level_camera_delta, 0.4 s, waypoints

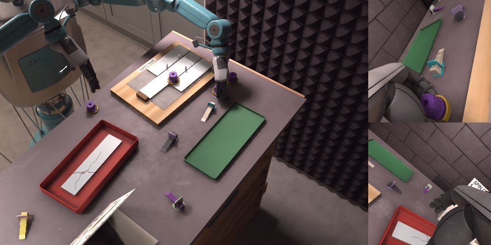R -333 880 872, 0 100 0, 69 0 -72, 96, tips 15 -12 123, 21 106 124, 4 106 125. L 91 1115 1021, 0 100 -1, -15 1 99, 41, tips 15 -15 124, 24 -71 125, 7 -71 125. Base. Camera 1130, -3 79 62, 100 3 0

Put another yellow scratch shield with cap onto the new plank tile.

R500500500 L500487500500500500484t501484498i499507499m500506498 B500500500
